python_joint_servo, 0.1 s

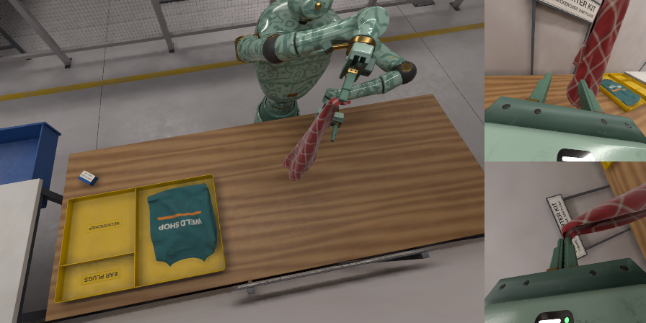R joints 135 -5 -76 46 87 -131 21, 627 -88 632, 79 -50 -37, -30 21 -93, 2. L joints 102 29 -112 126 141 83 -95, 542 2 264, 89 -46 -4, -46 -89 1, 52. Torso joints 288. Base. Camera 991 -414 1137, -42 6 -91, 18 98 -3
right.servo_j([2.361, -0.091, -1.327, 0.803, 1.511, -2.292, 0.365])
right.gripper.move(0.002)
left.servo_j([1.781, 0.511, -1.960, 2.191, 2.465, 1.456, -1.653])
left.gripper.move(0.052)
torso.move(0.288)
base.move(0.000, 0.000, 0.000)

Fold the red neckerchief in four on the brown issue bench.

right.servo_j([2.361, -0.090, -1.327, 0.805, 1.511, -2.292, 0.366])
right.gripper.move(0.000)
left.servo_j([1.788, 0.386, -1.937, 2.148, 2.466, 1.668, -1.755])
left.gripper.move(0.043)
